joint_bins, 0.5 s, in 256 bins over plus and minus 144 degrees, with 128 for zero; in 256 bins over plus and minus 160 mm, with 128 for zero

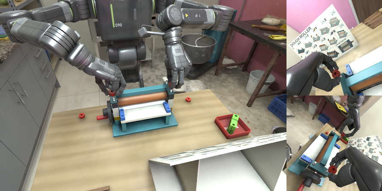R joints 91 38 -87 79 118 -69 -52, 515 -125 1082, 0 0 -100, 4 100 0, 18, tips 15 31 124, 24 63 126, 6 64 125, -10 43 56, -22 42 51. L joints 86 33 -80 105 52 -88 74, 517 97 1080, 0 0 -100, -100 -7 0, 17, tips 16 -32 124, 24 -64 125, 6 -63 125, -10 -43 56, -22 -42 51. Torso joints 370. Base. Camera 966 -113 1429, -75 17 -64, 23 97 -1

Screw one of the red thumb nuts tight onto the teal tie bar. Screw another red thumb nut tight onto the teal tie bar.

127 128 128 129 128 129 128 7 128 129 127 128 127 127 128 128 128 128 128 128 128 128 128 127 128 128 128 127 129 128 6 128 128 128 128 128 128 128 128 128 128 128 128 128 128 128 128 128 128 128
